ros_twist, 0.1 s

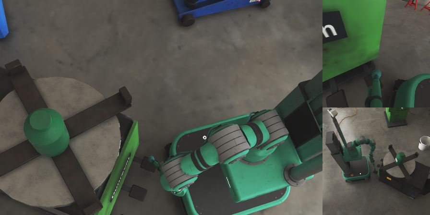R 386 -147 273, 16 -61 -77, -85 -48 21, 40. Camera 659 246 2210, -19 -31 -93, -95 30 10

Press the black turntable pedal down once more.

finished: true
